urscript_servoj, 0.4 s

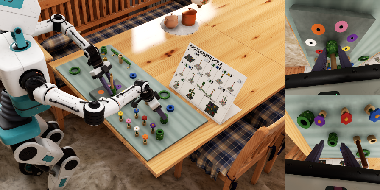R joints 90 65 -99 85 76 -57 34, 601 -449 86, 45 -7 -89, 15 99 0, 60. L joints 87 12 -101 92 77 -45 17, 477 -135 70, 20 -53 -83, 93 37 -1, 35. Torso joints 282. Base. Camera -152 -1432 1351, 40 62 -68, 84 -54 0
servoj([1.5747, 1.1339, -1.7351, 1.4859, 1.3219, -1.0034, 0.6000]) # right
rq_move(135) # right
servoj([1.5171, 0.2101, -1.7677, 1.6040, 1.3501, -0.7819, 0.2900]) # left
rq_move(186) # left
set_torso([0.282])
set_base([0.000, 0.000, 0.0000])

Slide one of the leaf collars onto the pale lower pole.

servoj([1.5170, 0.2099, -1.7677, 1.6034, 1.3519, -0.7831, 0.2889]) # left
rq_move(136) # left
set_base([0.000, 0.000, 0.0003])
